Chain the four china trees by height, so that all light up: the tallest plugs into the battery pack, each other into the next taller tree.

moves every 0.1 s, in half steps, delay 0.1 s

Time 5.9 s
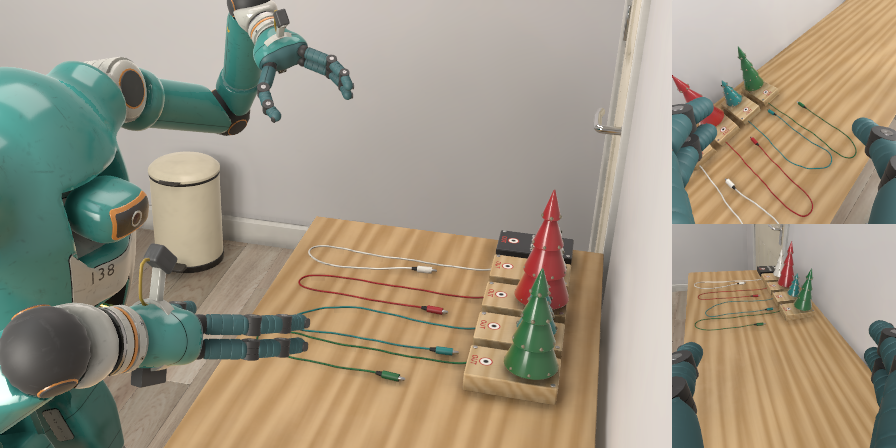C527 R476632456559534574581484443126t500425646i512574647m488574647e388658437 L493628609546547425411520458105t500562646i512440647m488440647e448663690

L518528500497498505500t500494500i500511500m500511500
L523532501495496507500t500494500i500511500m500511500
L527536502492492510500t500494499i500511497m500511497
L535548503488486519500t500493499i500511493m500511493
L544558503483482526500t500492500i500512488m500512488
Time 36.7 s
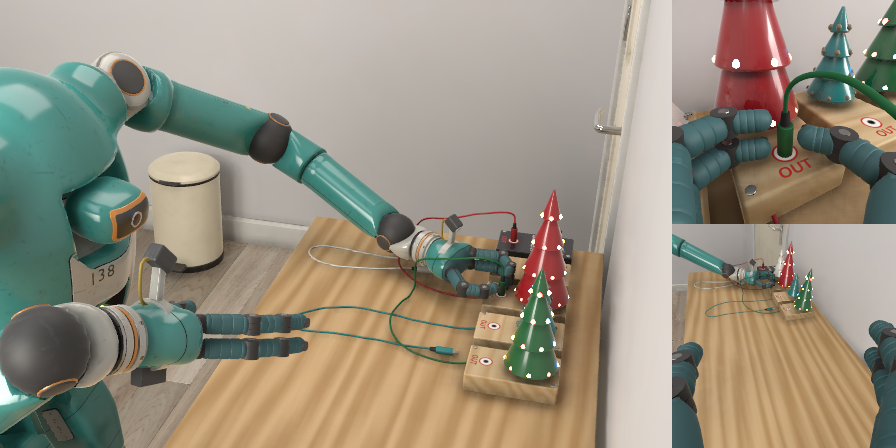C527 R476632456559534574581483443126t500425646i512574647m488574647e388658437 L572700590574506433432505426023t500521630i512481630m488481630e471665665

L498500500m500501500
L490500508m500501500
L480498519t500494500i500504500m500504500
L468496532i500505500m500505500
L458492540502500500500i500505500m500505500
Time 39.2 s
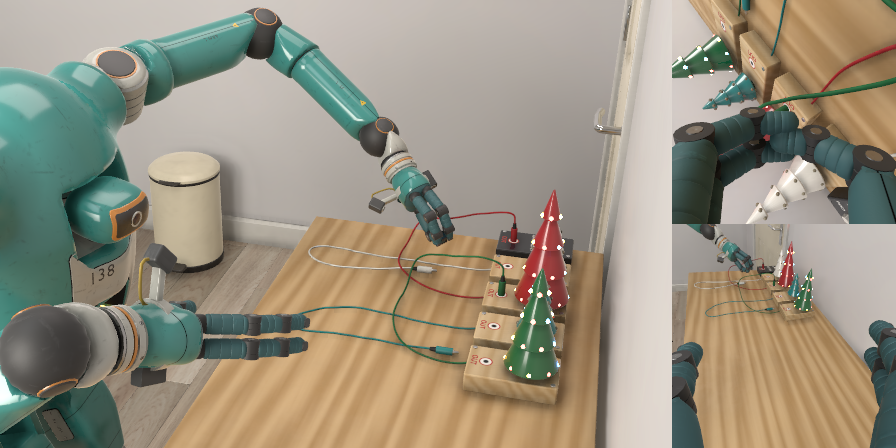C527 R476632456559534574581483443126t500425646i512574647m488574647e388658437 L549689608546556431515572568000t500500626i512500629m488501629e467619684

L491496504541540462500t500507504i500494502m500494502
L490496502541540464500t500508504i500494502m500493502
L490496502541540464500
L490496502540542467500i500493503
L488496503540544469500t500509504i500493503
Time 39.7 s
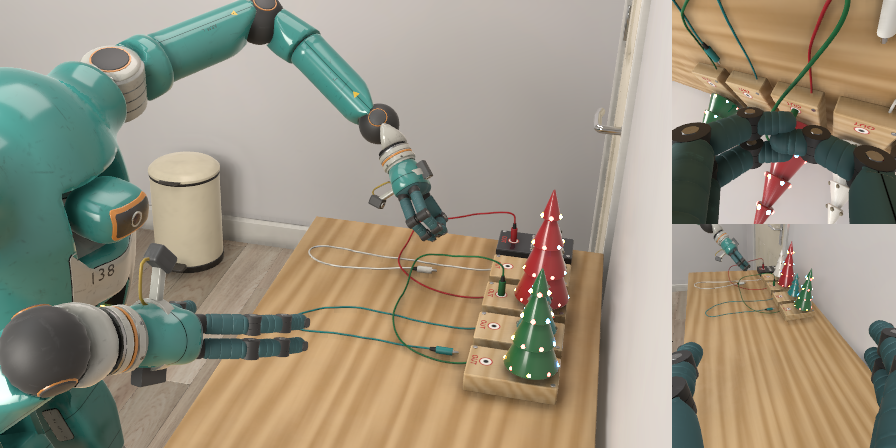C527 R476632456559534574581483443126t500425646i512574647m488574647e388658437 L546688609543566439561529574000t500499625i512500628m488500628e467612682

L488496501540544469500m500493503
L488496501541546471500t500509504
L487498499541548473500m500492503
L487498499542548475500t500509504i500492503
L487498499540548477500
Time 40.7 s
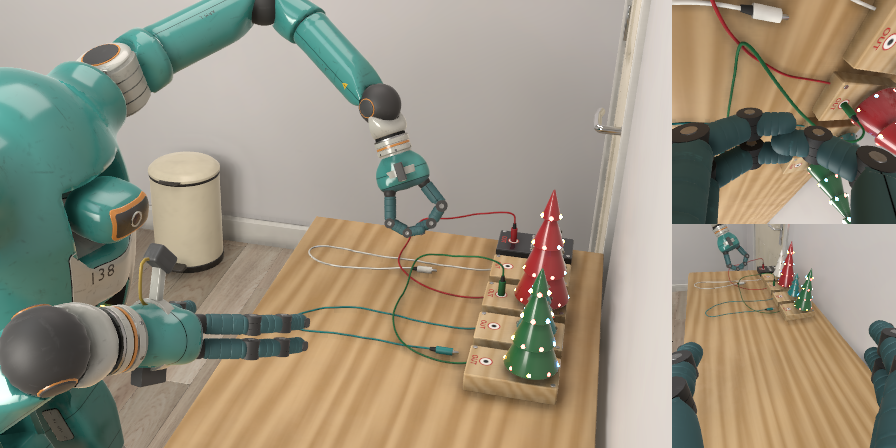C527 R476632456559534574581484443126t500425646i512574647m488574647e388658437 L539687610530589465593464488000t500501623i512499626m488500626e471602674

L478516494541552511500t500521504i500479504m500479504e532492450
L482530494536546523500t500509501i500490501m500490501
L485546495530538532500t500502500i500497500m500497500
L489560496519522531500t500499500i500501499m500501499
L493564497511508522500t500498500i500502499m500502499
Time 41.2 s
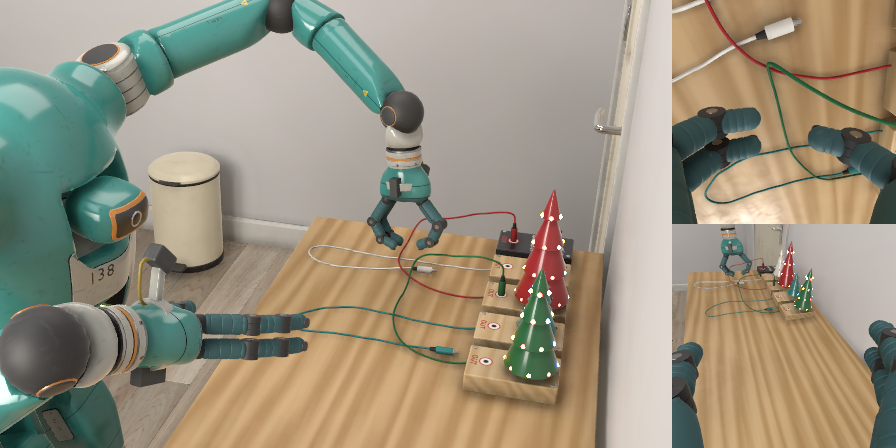C527 R476632456559534574581484443126t500425646i512574647m488574647e388658437 L533696609501599488581492442033t500525629i512476632m488476632e482607659

L498552500505502511500t500497500i500503499m500503499
L500536500501500504500
L500518500i500502500m500502500
Lt500499501
Lt500499501i500501500m500501500
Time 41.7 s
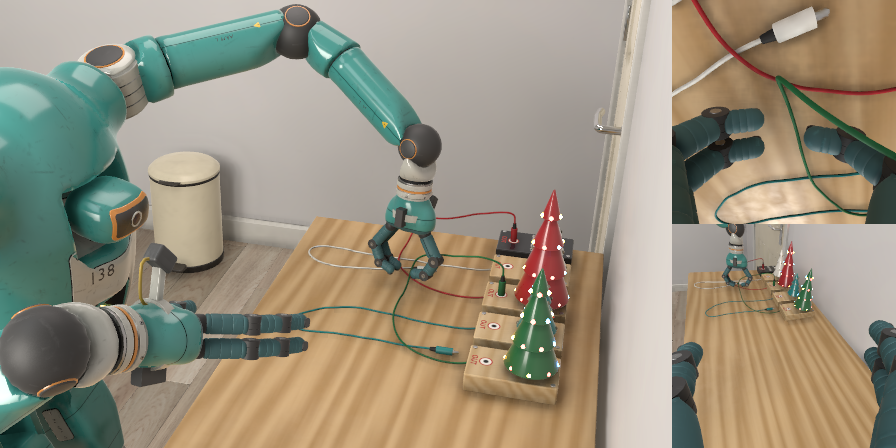C527 R476632456559534574581483443126t500425646i512574647m488574647e388658437 L532706609493599491581500441026t500522629i512479631m488479631e484612655

Li500501500m500501500
L500498502t500499500i500501500
L503488505501500494500t500498500i500502500m500501500
L506478509501498485500i500501500m500501500
L507472513504492471500t500499500
L505476513508486459500
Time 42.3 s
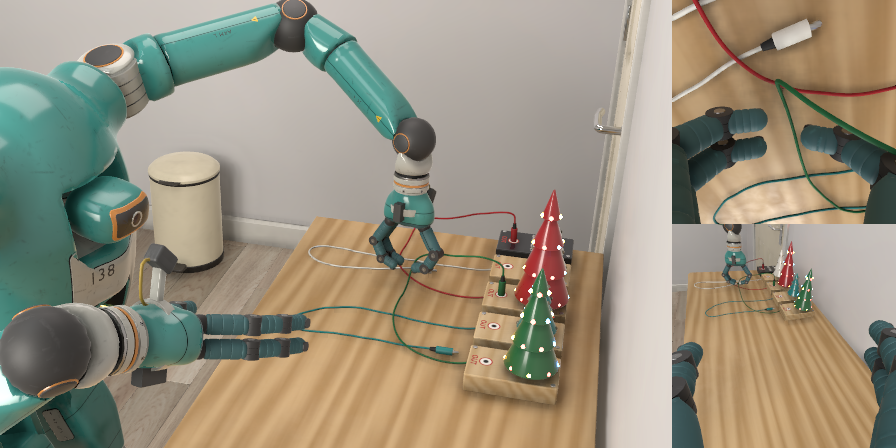C527 R476632456559534574581484443126t500425646i512574647m488574647e388658437 L534702611505600493582491443023t500520630i512481631m488480631e482607659

L503480512508476461500
L505486513507466468500e488476509
L507490515505452476500
L510494516502442483500
L509498514501436494500
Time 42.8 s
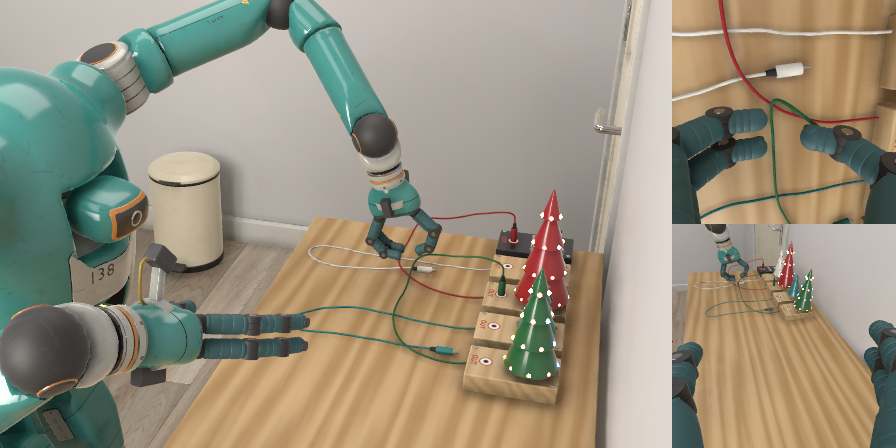C527 R476632456559534574581483443126t500425646i512574647m488574647e388658437 L536698615532594506592470473023t500520630i512481631m488481631e479600660

L507500515498432502500
L507502513498432511500
L507504513499432515500e519510463
L506504511499434516500
L508504508498436519500
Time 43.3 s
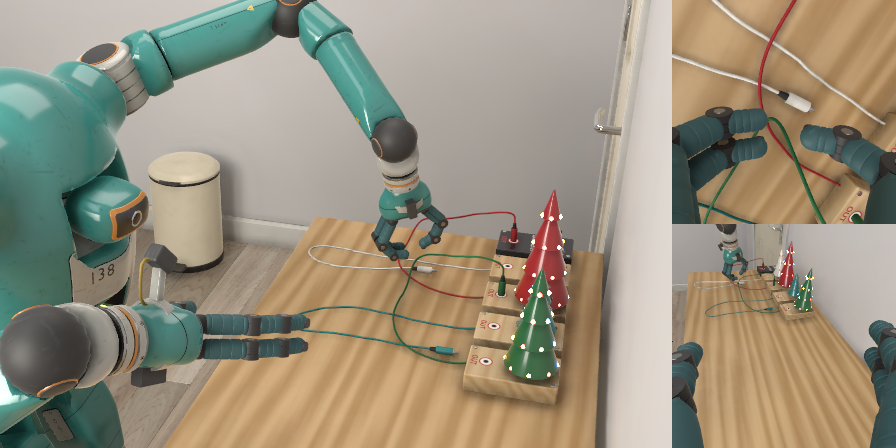C527 R476632456559534574581484443126t500425646i512574647m488574647e388658437 L537699619514597521592479534023t500520630i512481631m488481631e483603652

L508506508498436521500
L508508510501436522500
L508508510501436524500
L508508508501438522500
L508512510500444520500
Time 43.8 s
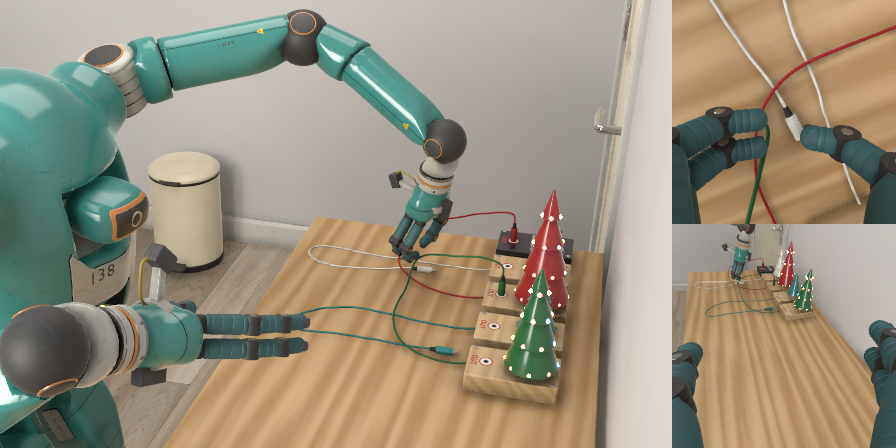C527 R476632456559534574581484443126t500425646i512574647m488574647e388658437 L539701621481596519559496581023t500520630i512481631m488481631e489614642

L508516510499454516500
L508520510500472510500
L508522510501488504500
L506514507
hold
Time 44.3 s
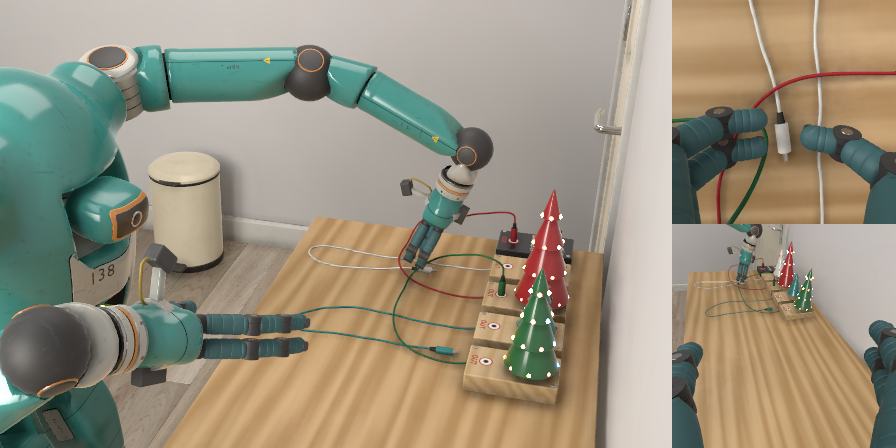C527 R476632456559534574581484443126t500425646i512574647m488574647e388658437 L540705623469594512538500593023t500520630i512481631m488481631e491625636

L500500500
hold
Lt500498500i500503500m500503500
L500502502499498496500t500497499i500503499m500503499
L502504500498496492500t500498500i500502500m500502500
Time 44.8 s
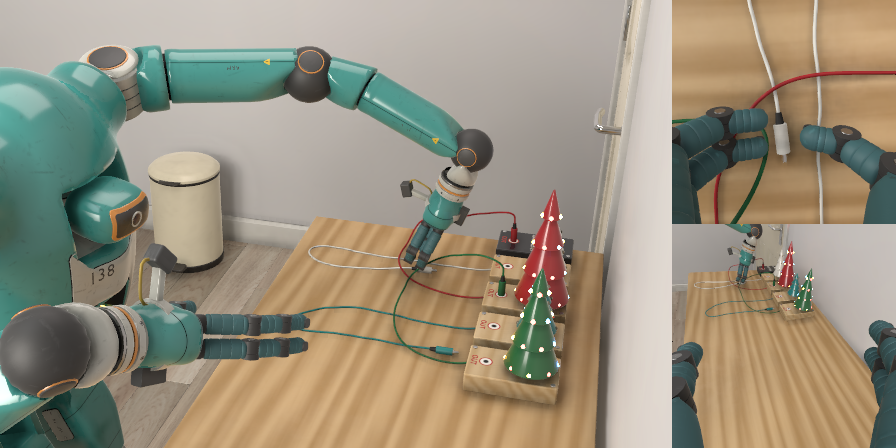C527 R476632456559534574581484443126t500425646i512574647m488574647e388658437 L540706623470595512538500593019t500519629i512482631m488482631e490625637

L502502500497494486500t500496498i500504499m500504499
L500504498494492481500t500501500i500500501m500500501
L500502500491490475500t500500501
L500504500492490473500t500501501i500499500m500499500
L500502498492488473500
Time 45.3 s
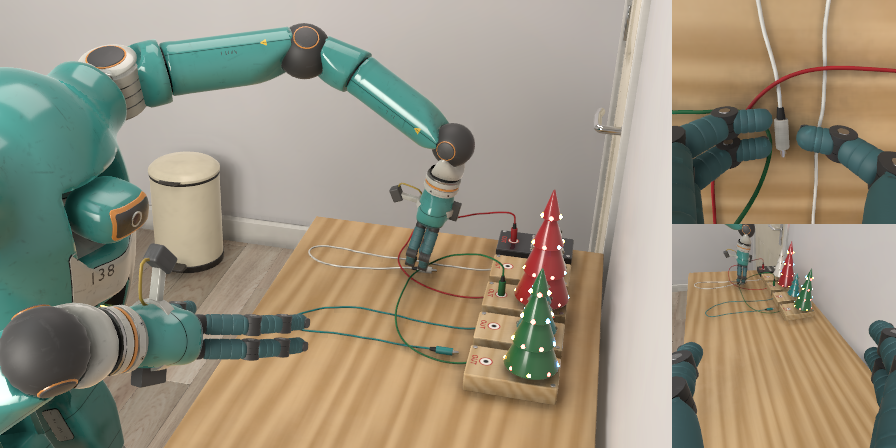C527 R476632456559534574581483443126t500425646i512574647m488574647e388658437 L541707623488599506531498595017t500518630i512483631m488483631e487616649

L497504497490488473500
L500504498491490475500e481470535
L500504498493492479500
L500502498494494483500
L498506500495496489500
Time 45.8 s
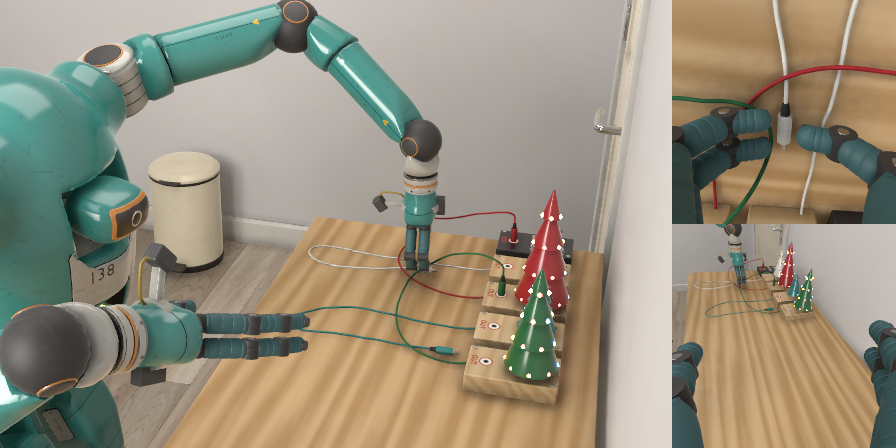C527 R476632456559534574581484443126t500425646i512574647m488574647e388658437 L541708622509600498522500598017t500518629i512484630m488484630e483609657

L500512500
L500518500
L500518500
L502514500
hold
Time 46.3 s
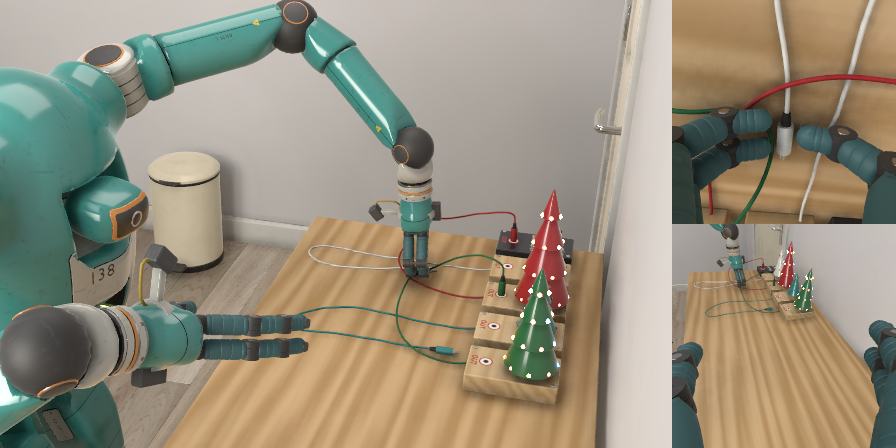C527 R476632456559534574581484443126t500425646i512574647m488574647e388658437 L541711622511599498521500598017t500518629i512484630m488484630e483611658

hold
Li500499501
Lt500495500i500504501m500505500
hold
Lt500495500
Lt500499500i500505500m500505500
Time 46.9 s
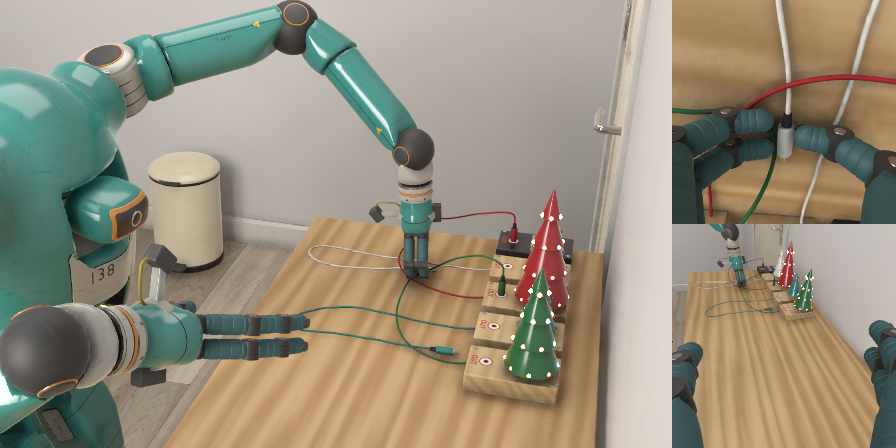C527 R475632456559534574581484443126t500425646i512574647m488574647e388658437 L541711622511599497521500598011t500514630i512486631m488487631e483611657

Lt500502500i500505500m500505500
Li500505500m500505500
Li500505500m500506500
Li500505500m500506500
Li500505500m500506500
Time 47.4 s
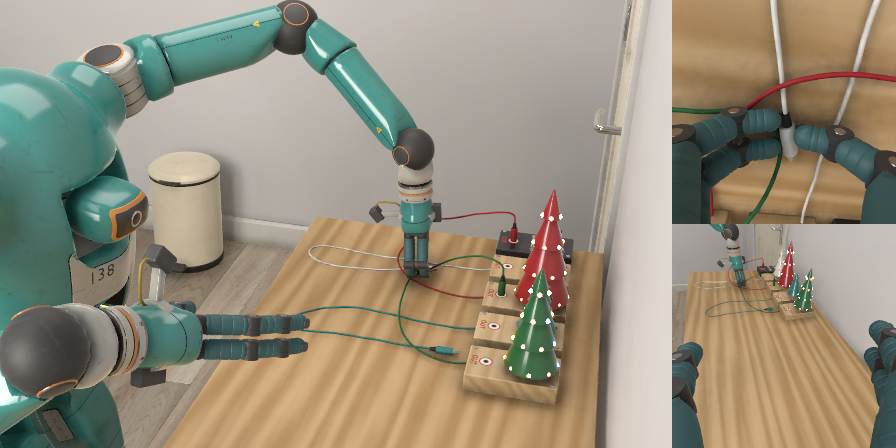C527 R476632456559534574581484443126t500425646i512574647m488574647e388658437 L541711622511599497521500598008t500516630i512490631m488491632e483611657

Li500506500m500507499
Li500503499m500502498
Lt500489494i500507495m500508494
Lt500480488i500513491m500514490
Lt500475482i500517487m500519486
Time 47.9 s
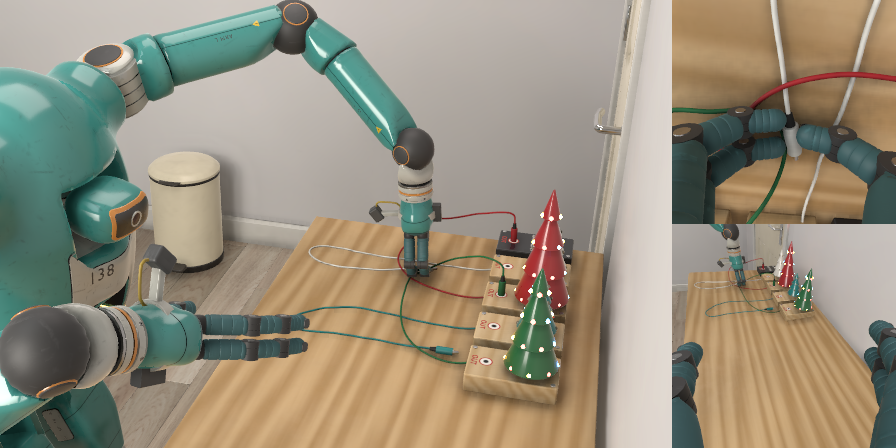C527 R476632456559534574581484443126t500425646i512574647m488574647e388658437 L541711622511599497521500598005t500516630i512494630m488494631e483611657

Lt500477483i500516489
Lt500477483i500516489
Lm500520487
Li500517489
Lt500476482
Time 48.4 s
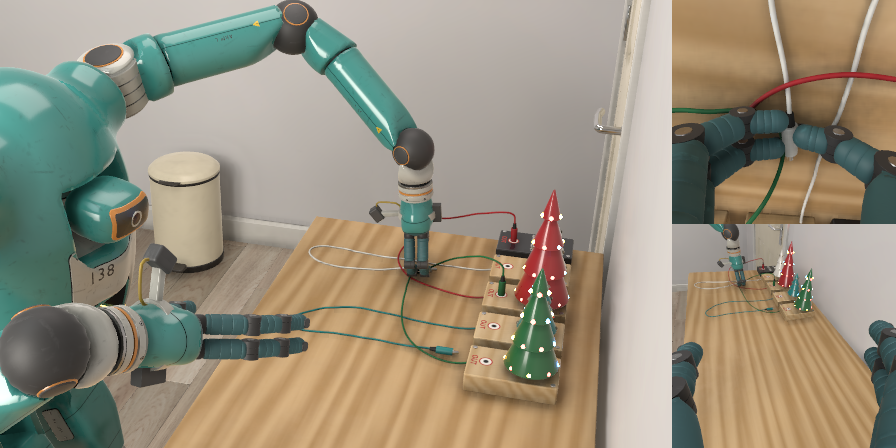C527 R476632456559534574581483443126t500425646i512574647m488574647e388658437 L541711622511599498521500598004t500515630i512495630m488494631e483611658

hold
hold
hold
hold
hold
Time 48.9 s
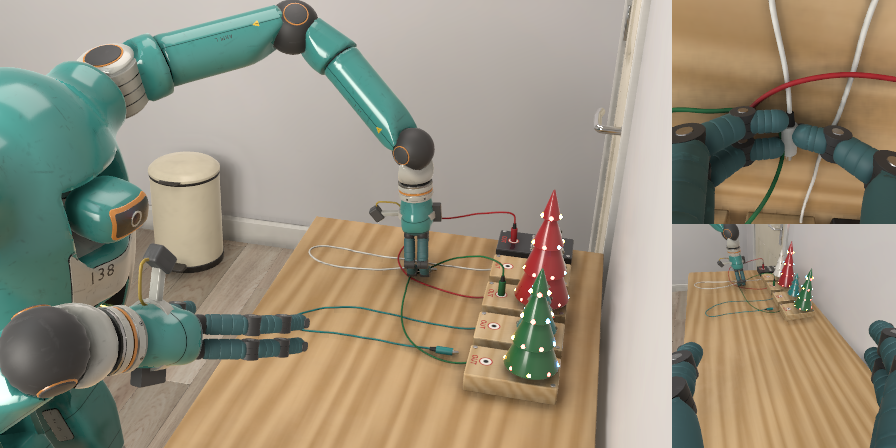C527 R476632456559534574581484443126t500425646i512574647m488574647e388658437 L541711622511599498521500598003t500515631i512495630m488493631e483611657

hold
hold
hold
hold
hold
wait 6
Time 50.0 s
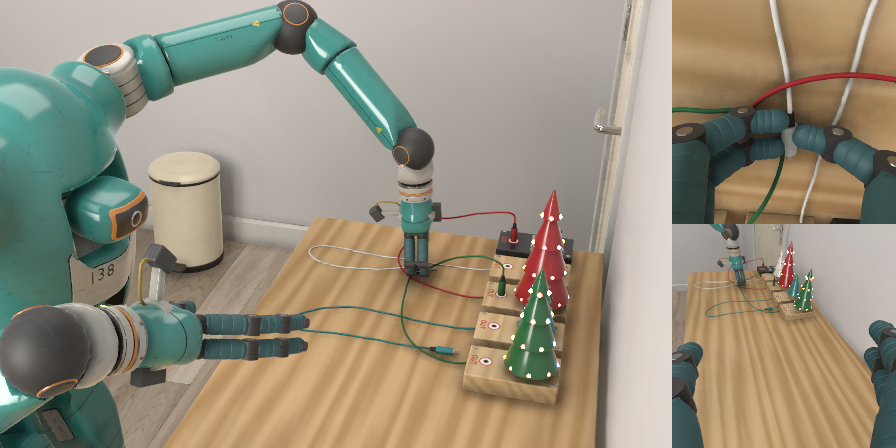C527 R475632456559534574581483443126t500425646i512574647m488574647e388658437 L541711622511599498521500598003t500515631i512495631m488493631e483611657

hold
hold
Li500518487m500522486
hold
hold
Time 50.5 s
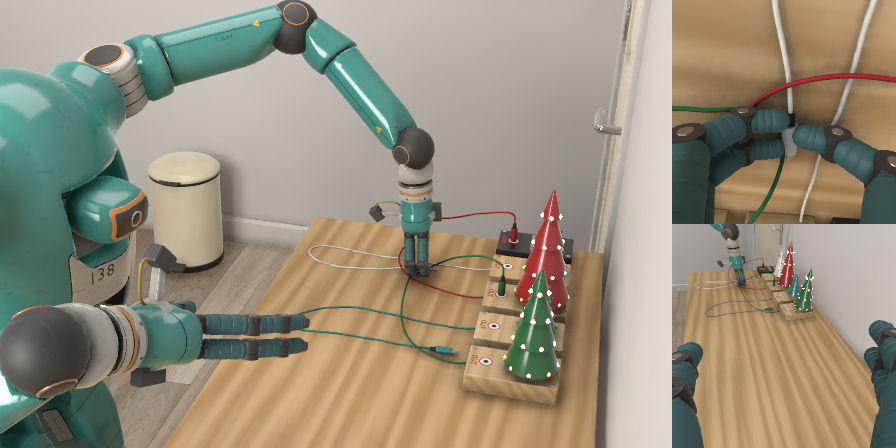C527 R475632456559534574581484443126t500425646i512574647m488574647e388658437 L541711622511599498521500598003t500515631i512495631m488493631e483611657

hold
hold
hold
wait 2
L498498500
L498488500
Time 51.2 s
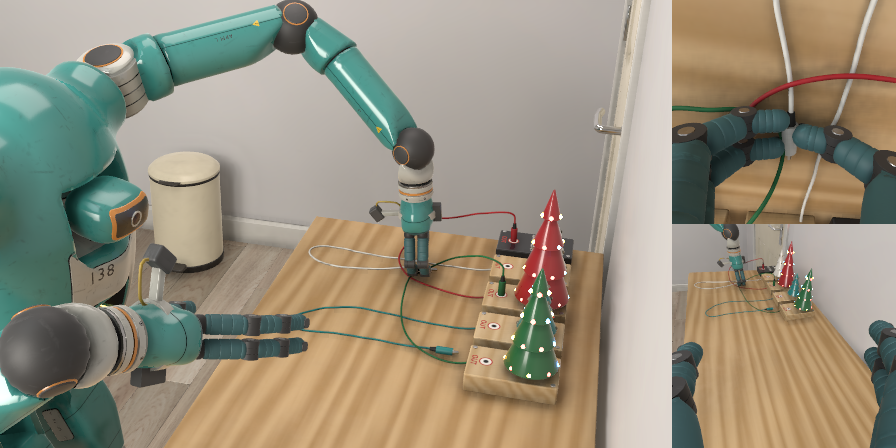C527 R475632456559534574581484443126t500425646i512574647m488574647e388658437 L541711622511599498521500598003t500515631i512496631m488493631e483611658

L498476500t500477483i500517488m500521487
L498470500t500478484i500515489m500520488
L496472501
L496478501i500516488
L498486500
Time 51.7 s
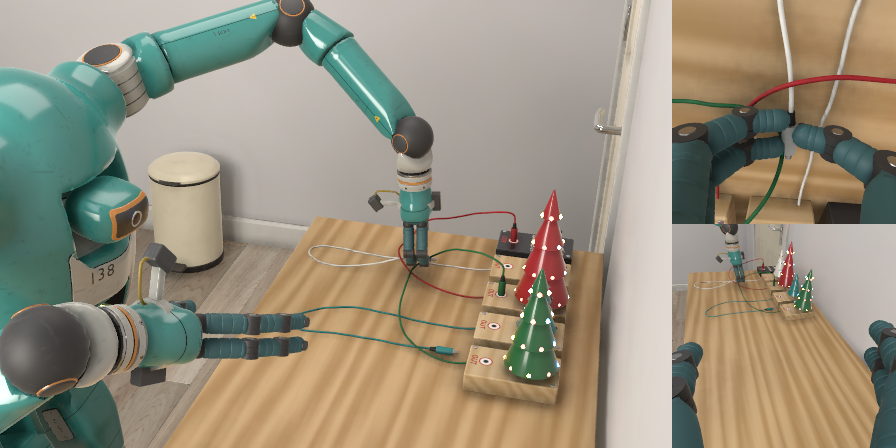C527 R475632456559534574581483443126t500425646i512574647m488574647e388658437 L540705623511599498521500598003t500515631i512496632m488493632e481607660

Lt500477482m500521486
hold
Lt500476482i500517487m500522486
Lt500476481i500518486
Lm500522485
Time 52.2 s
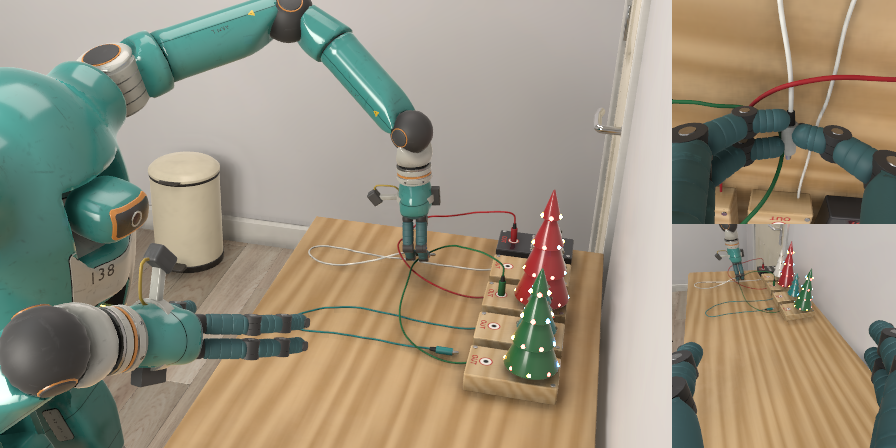C527 R476632456559534574581483443126t500425646i512574647m488574647e388658437 L540703623511599498521500598003t500514631i512496632m488493632e481606660

Lt500475480m500523484
hold
hold
hold
hold
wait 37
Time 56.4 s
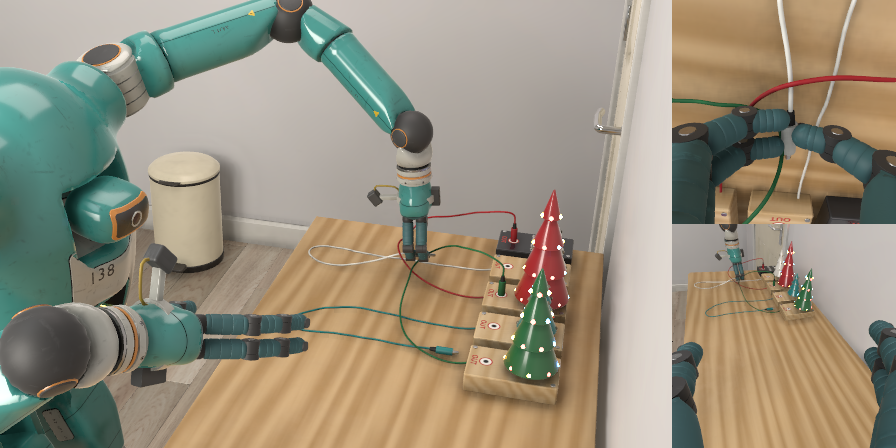C527 R476632456559534574581484443126t500425646i512574647m488574647e388658437 L540704623511599498521500598003t500514631i512496632m488493632e481606660

hold
hold
hold
hold
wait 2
L507512505
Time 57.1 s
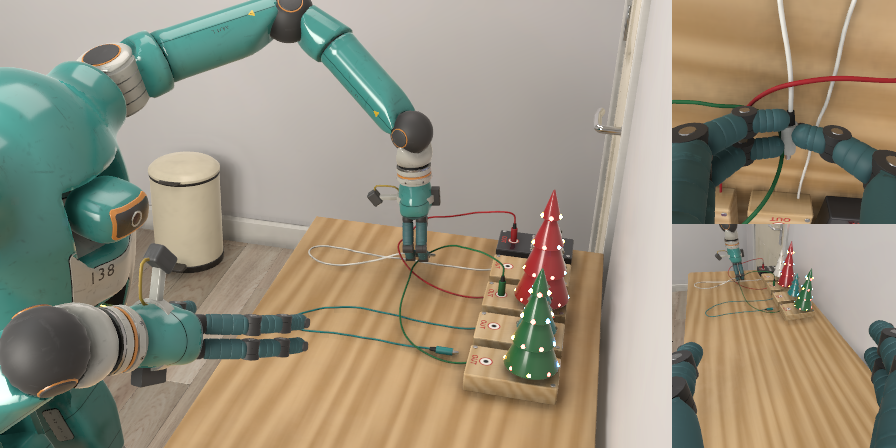C527 R476632456559534574581484443126t500425646i512574647m488574647e388658437 L540704623511599498521500598003t500514631i512496632m488493632e481606660

L510522508
L510528508
L508528507
L503524503
L500516502
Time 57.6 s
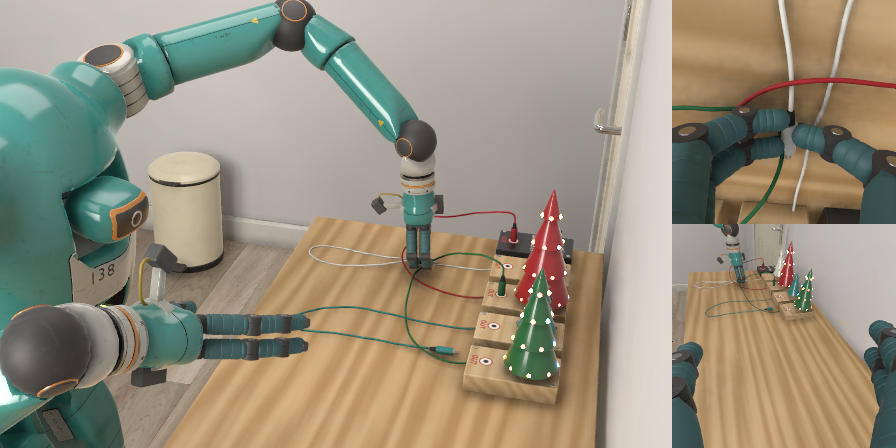C527 R476632456559534574581484443126t500425646i512574647m488574647e388658437 L542710624511599498521500598003t500514631i512496632m488493632e483611659

hold
Lt500475482m500521486
L500504500t500481487i500511490m500515489
Lt500495494i500497496m500500496
Lt500505498i500487498m500489498
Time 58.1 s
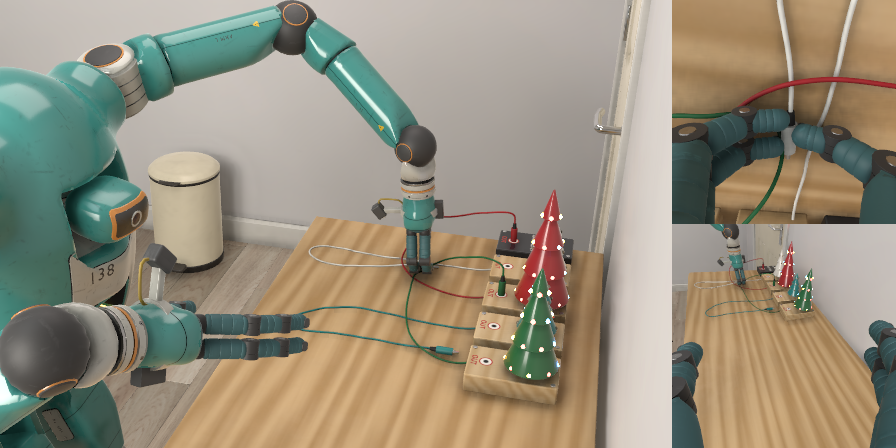C527 R476632456559534574581483443126t500425646i512574647m488574647e388658437 L542711624511599498521500598003t500514631i512495632m488493632e483611658

Lt500507500i500485499m500488499
Lt500508501i500485501m500488500
Lt500505500i500493501m500494500
Lt500501499i500498500m500498500
Li500501500m500501500
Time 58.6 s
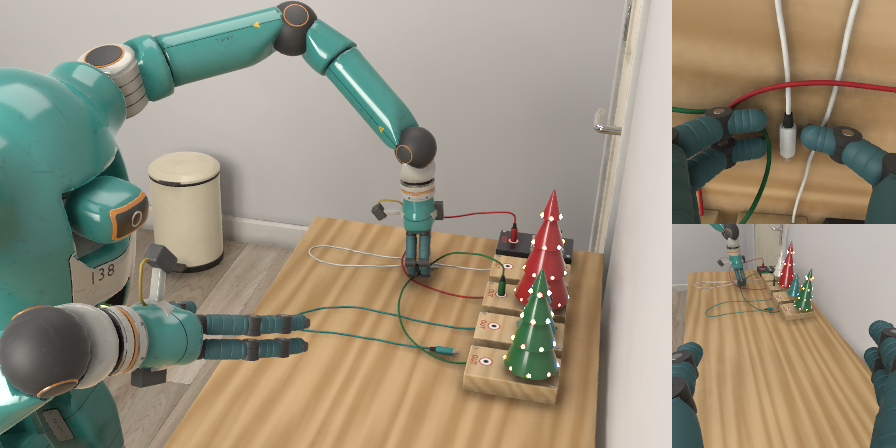C527 R476632456559534574581484443126t500425646i512574647m488574647e388658437 L542711624511599498521500598025t500521630i512479630m488479630e483612658

Lt500499500
hold
hold
hold
hold
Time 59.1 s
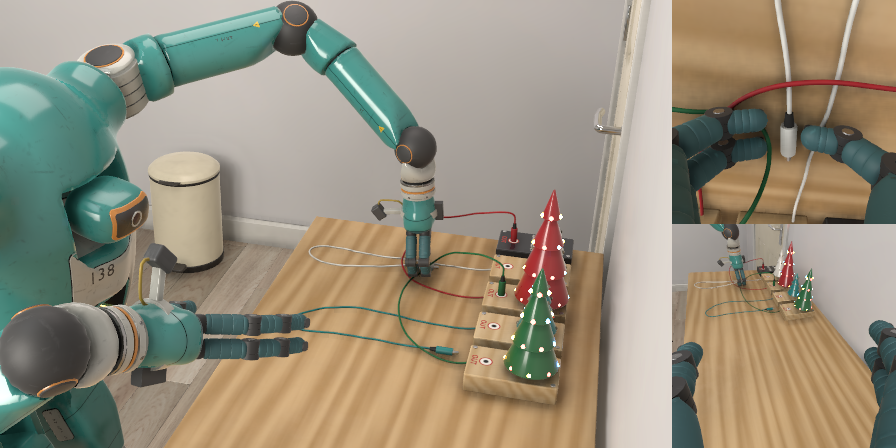C527 R476632456559534574581483443126t500425646i512574647m488574647e388658437 L542711624511599498521500598023t500521629i512481630m488481630e483611658

L500492500
L500482498
L498480492
L497484488
L495490479
L493496469
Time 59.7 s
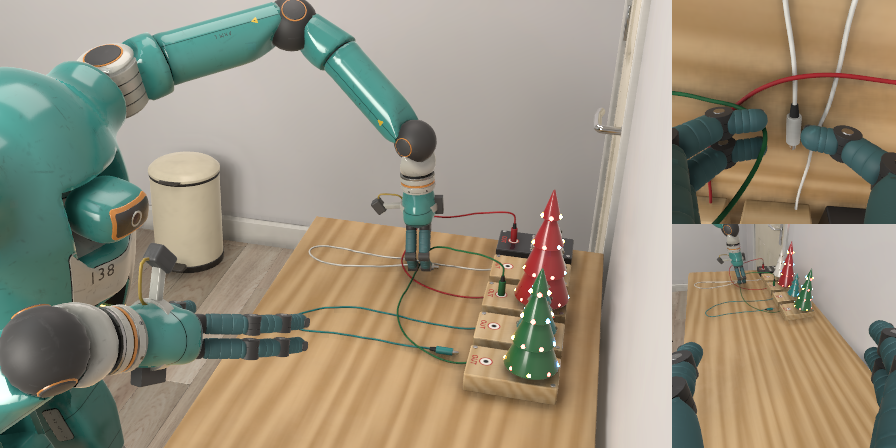C527 R476632456559534574581483443126t500425646i512574647m488574647e388658437 L542707623511599498521500598023t500521629i512481630m488481630e482609658

L493498467
L494498473
L495498485
hold
hold
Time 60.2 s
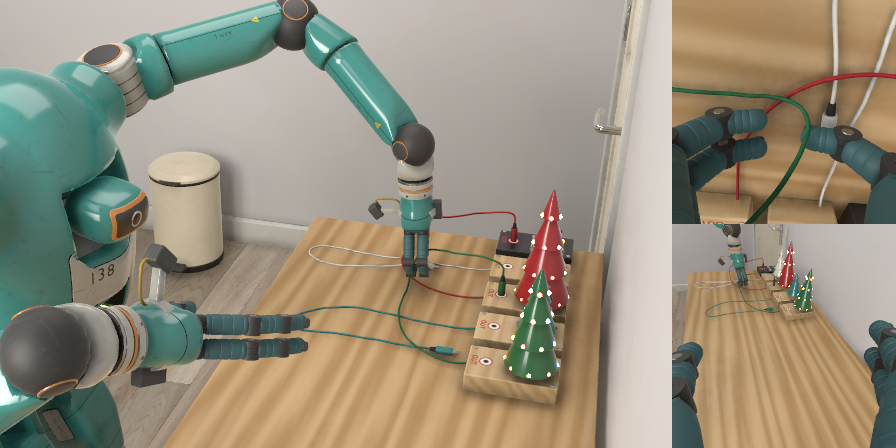C527 R476632456559534574581484443126t500425646i512574647m488574647e388658437 L540707616511599498521500598023t500521629i512481630m488481630e483608655

hold
L498490502
L497478505
L495468507
L494464510
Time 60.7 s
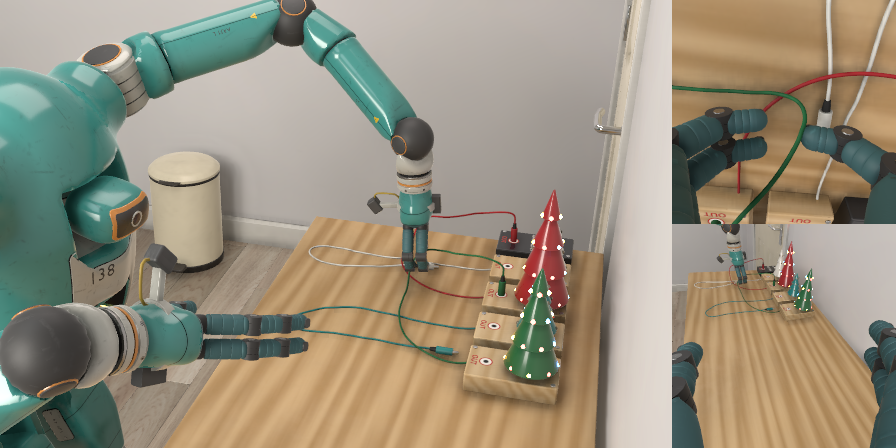C527 R476632456559534574581483443126t500425646i512574647m488574647e388658437 L540703617511599498521500598023t500521629i512481630m488481630e482606657

L493462514
L493466516500498500500t500496500i500504500m500504500
L499478525t500498499i500502499m500502499e488484513
L505492532500498500500t500491496i500507497m500507497
L513512530500496500500t500500499i500501500m500501500
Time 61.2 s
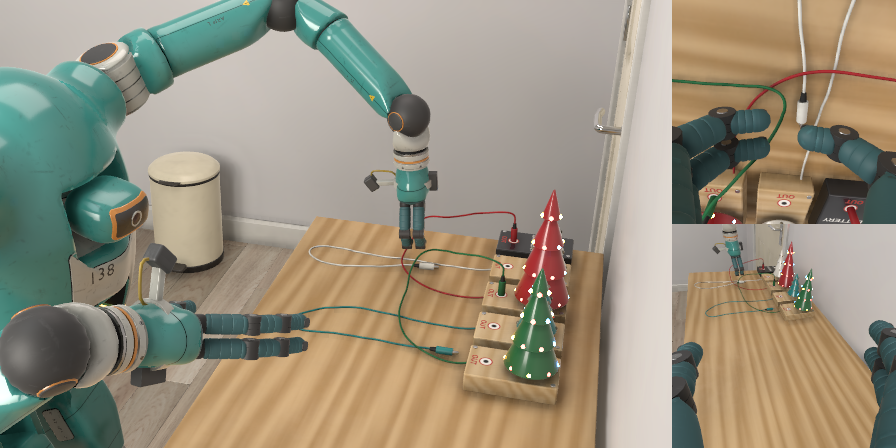C527 R476632456559534574581483443126t500425646i512574647m488574647e388658437 L539695623511599498520500598017t500517628i512483629m488484629e478601662

L516530525t500493497i500506498m500506498
L516536515500496500500t500501503i500500502m500500502
L511536506t500497499i500503499m500503499
L504530501500498500500t500503503i500498502m500498502
L500522502t500502501
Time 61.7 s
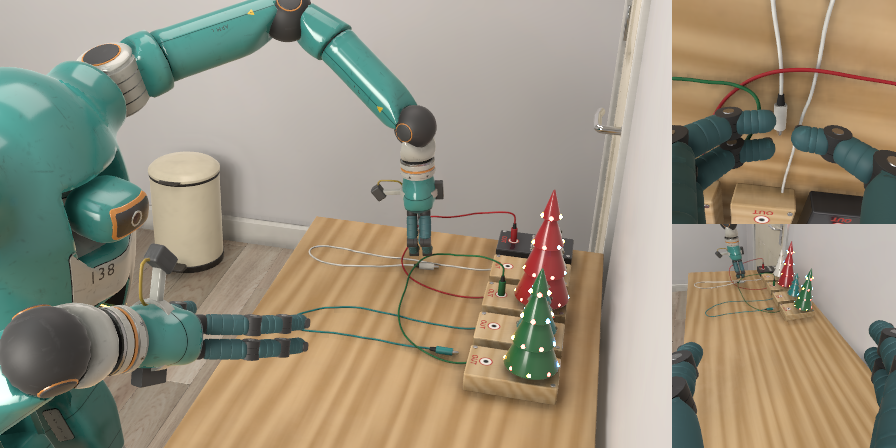C527 R476632456559534574581484443126t500425646i512574647m488574647e388658437 L542704626511599498517500599010t500514628i512487629m488487629e481607661

L500512500
hold
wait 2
L500502498
L499506496
L499510496
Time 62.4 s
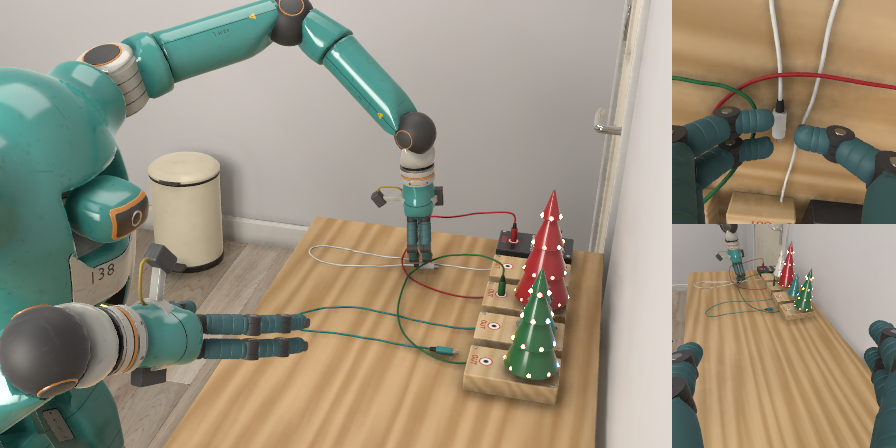C527 R476632456559534574581483443126t500425646i512574647m488574647e388658437 L542706626511599498517500599013t500516629i512485631m488485631e481608660

L500514500
L500520500
L500522500
L502518500
L502512500
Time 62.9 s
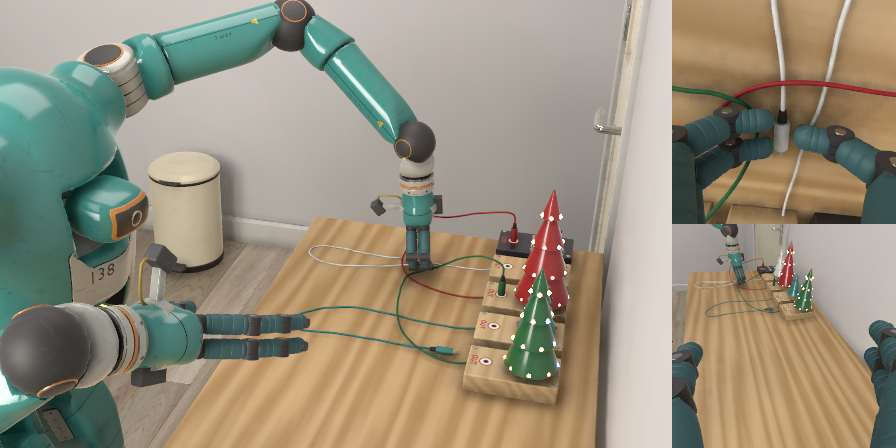C527 R476632456559534574581484443126t500425646i512574647m488574647e388658437 L542710626511599498517500599013t500516629i512485631m488485631e482611659

L500506500
hold
hold
Lt500496500i500504500m500504500
Lt500495500i500505500m500505500
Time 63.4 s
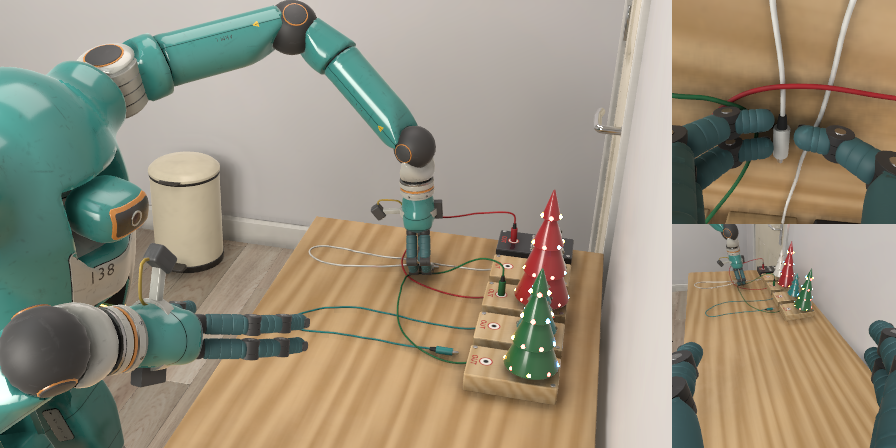C527 R476632456559534574581483443126t500425646i512574647m488574647e388658437 L542712626511599498517500599013t500516629i512485631m488485631e483611659

Lm500505500
Lt500496500i500505500m500505500
Lt500501500i500501500m500501500
Lt500493495i500507496m500507496
Lt500484489i500514492m500514491
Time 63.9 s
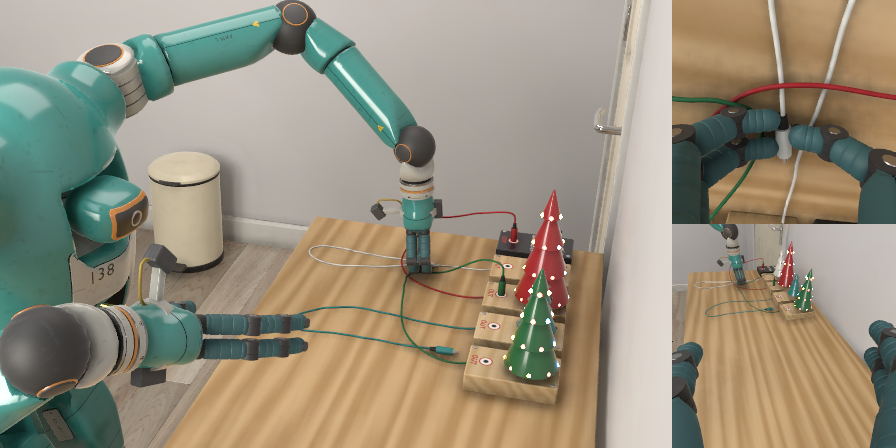C527 R476632456559534574581484443126t500425646i512574647m488574647e388658437 L542711626511599498517500599006t500513630i512489631m488489631e483611659

Lt500479484i500518488m500519488
hold
hold
L500486500t500480484i500516490
L498470500
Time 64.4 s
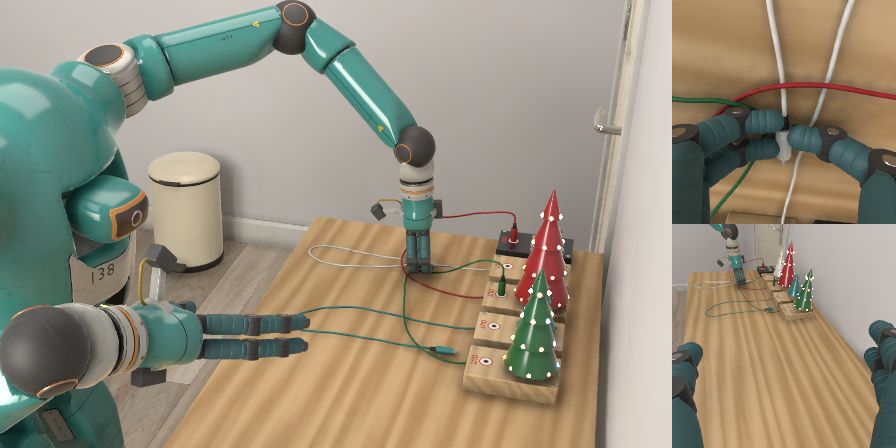C527 R476632456559534574581484443126t500425646i512574647m488574647e388658437 L542711626511599498517500599003t500511629i512492630m488490631e482611659

L496454501500510500500m500519488
L495446503500524498500
L497448503502542498500
L497454503502556498500
L498460500501564496500
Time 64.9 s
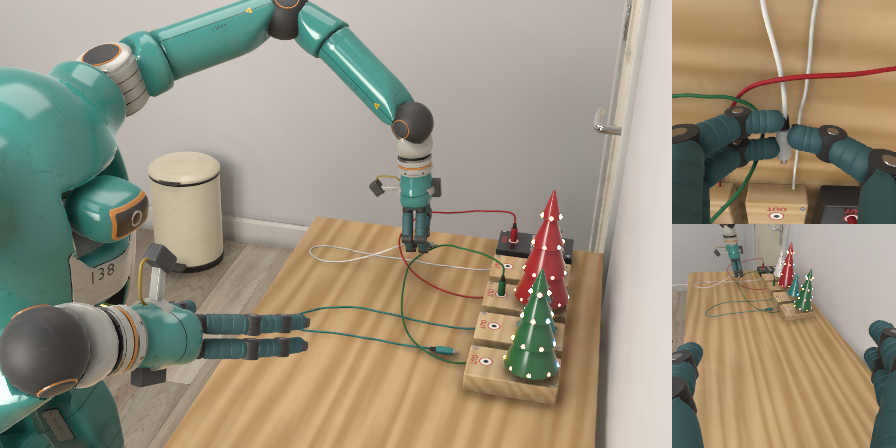C527 R475632456559534574581483443126t500425646i512574647m488574647e388658437 L541699626512599496539499592003t500511629i512492630m488490631e478605665

L498464498501566494500
L499470494499568494500e489492515
L500474490499568494500
L503478485498568492500
L502482481496566493500
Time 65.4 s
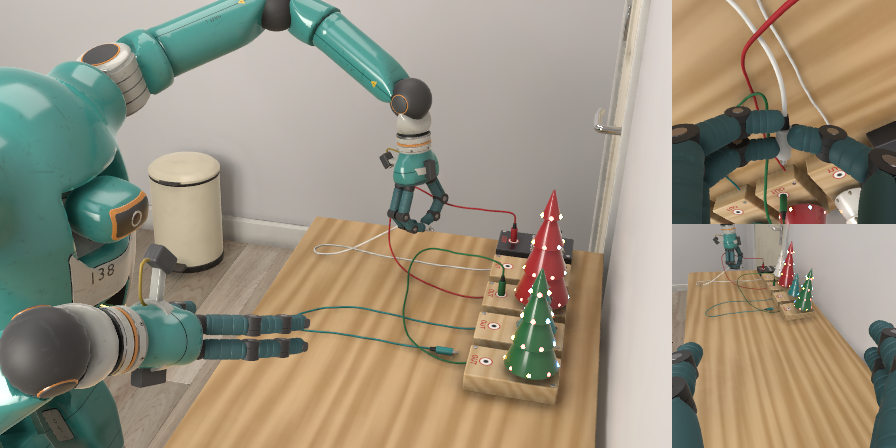C527 R476632456559534574581484443126t500425646i512574647m488574647e388658437 L541690625512599489585495552003t500511629i512492630m488490631e475604669

L502486479496566491500
L503490477495566489500
L503494475494566489500
L502496473494566489500
L504498472491566488500
